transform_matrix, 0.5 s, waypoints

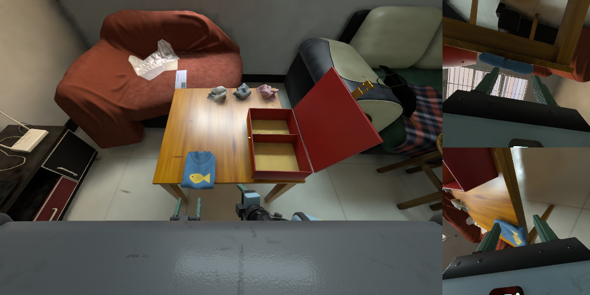R 354 -74 620, 63 23 -74, -76 1 -65, 69. L 342 133 573, 95 0 -30, 0 100 0, 70. Base. Head 0 58. Camera 207 0 1216, 53 0 -85, 0 -100 0
right matrix: 0.142 -0.762 0.632 0.354 -0.972 0.013 0.234 -0.074 -0.187 -0.647 -0.739 0.620; gripper: 0.069
left matrix: -0.303 0.000 0.953 0.342 -0.001 1.000 0.000 0.133 -0.953 -0.001 -0.303 0.573; gripper: 0.070
base: 0.000 0.000 0.000
head: -0.001 1.014

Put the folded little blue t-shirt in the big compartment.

right matrix: 0.202 -0.522 0.829 0.352 -0.971 0.003 0.239 -0.027 -0.127 -0.853 -0.506 0.590
left matrix: -0.152 0.122 0.981 0.344 0.542 0.840 -0.021 0.154 -0.826 0.529 -0.194 0.566
